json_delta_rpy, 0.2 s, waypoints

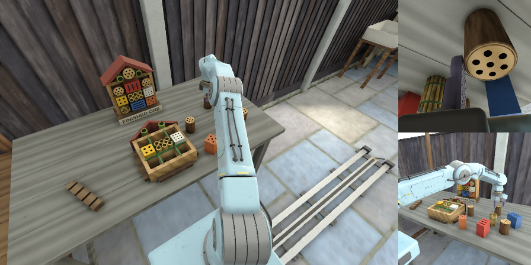R 689 -331 78, 0 1 -100, 72 -70 0, 64. Base. Camera 7 143 716, 57 -35 -74, -53 -85 0

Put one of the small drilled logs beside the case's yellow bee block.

{"arm": {"grip": 0.51}, "base": {"forward": 0.0, "left": 0.2, "turn_left": 0.0}}
